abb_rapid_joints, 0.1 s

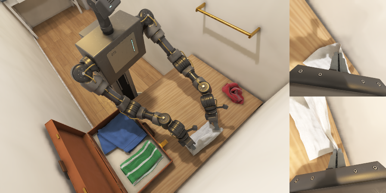R joints 36 -10 -13 67 16 -66 104, 737 -107 890, 61 7 -79, 78 -26 57, 2. L joints 49 3 -30 49 -26 -45 -94, 783 94 886, 63 -23 -74, 33 -78 53, 2. Torso joints 810. Base. Camera 749 -359 1927, -41 28 -87, 74 66 -14
T_ROB_R: MoveAbsJ [35.9,-10.2,-13.1,66.6,16.0,-65.8,103.5], vmax, fine, tool0;
T_ROB_R: g_MoveTo 2.1;
T_ROB_L: MoveAbsJ [48.7,2.9,-29.7,49.3,-26.3,-45.2,-93.9], vmax, fine, tool0;
T_ROB_L: g_MoveTo 2.1;
Set_torso [810.3];
Set_base [0.0,0.0,0.0];

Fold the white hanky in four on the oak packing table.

T_ROB_R: MoveAbsJ [35.1,-8.0,-18.4,73.3,19.6,-64.1,102.5], vmax, fine, tool0;
T_ROB_R: g_MoveTo 2.7;
T_ROB_L: MoveAbsJ [46.7,4.3,-28.7,58.8,-24.3,-47.5,-92.7], vmax, fine, tool0;
T_ROB_L: g_MoveTo 2.7;
Set_torso [809.0];
